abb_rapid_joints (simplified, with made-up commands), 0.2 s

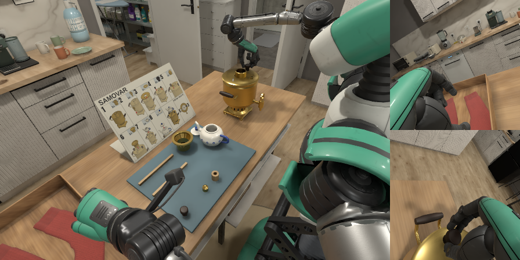R joints 125 42 -129 66 100 -115 152, 507 -417 242, 0 -1 -100, -76 -65 0, 21, tips 14 30 124, 24 64 126, 6 68 125, -10 43 56, -22 42 51. L joints 108 125 -93 132 71 -37 34, 413 456 279, 49 -10 -86, -85 -25 -46, 32, tips 16 -14 124, 15 -79 126, 6 -44 74, -10 -40 66, -21 -39 60. Torso joints 265. Base. Camera 95 520 699, 48 -59 -65, -80 -59 -6
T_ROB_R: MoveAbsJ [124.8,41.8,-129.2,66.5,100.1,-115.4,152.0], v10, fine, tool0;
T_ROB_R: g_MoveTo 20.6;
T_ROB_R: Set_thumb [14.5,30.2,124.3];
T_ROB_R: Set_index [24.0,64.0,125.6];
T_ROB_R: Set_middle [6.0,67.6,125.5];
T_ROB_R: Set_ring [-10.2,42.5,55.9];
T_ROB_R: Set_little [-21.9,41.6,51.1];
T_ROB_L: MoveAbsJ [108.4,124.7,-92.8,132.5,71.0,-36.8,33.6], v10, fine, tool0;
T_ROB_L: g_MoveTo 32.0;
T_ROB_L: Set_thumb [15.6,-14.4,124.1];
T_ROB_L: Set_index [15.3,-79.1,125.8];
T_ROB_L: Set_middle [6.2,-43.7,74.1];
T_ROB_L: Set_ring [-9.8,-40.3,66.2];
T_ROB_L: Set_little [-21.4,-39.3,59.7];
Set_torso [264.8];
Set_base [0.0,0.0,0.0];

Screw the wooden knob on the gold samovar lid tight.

T_ROB_R: MoveAbsJ [124.8,41.7,-129.0,66.5,100.4,-115.4,152.7], v10, fine, tool0;
T_ROB_R: g_MoveTo 23.1;
T_ROB_R: Set_thumb [14.9,29.2,124.1];
T_ROB_R: Set_index [24.0,65.7,125.6];
T_ROB_R: Set_middle [6.0,68.0,125.2];
T_ROB_R: Set_ring [-10.7,42.1,56.4];
T_ROB_R: Set_little [-21.5,41.6,51.1];
T_ROB_L: MoveAbsJ [108.4,124.7,-92.8,132.4,71.1,-36.7,33.4], v10, fine, tool0;
T_ROB_L: g_MoveTo 32.2;
T_ROB_L: Set_thumb [15.5,-14.1,124.1];
T_ROB_L: Set_index [15.3,-79.0,125.8];
T_ROB_L: Set_middle [6.2,-43.7,74.0];
T_ROB_L: Set_ring [-9.9,-40.2,65.4];
T_ROB_L: Set_little [-20.9,-39.2,59.0];
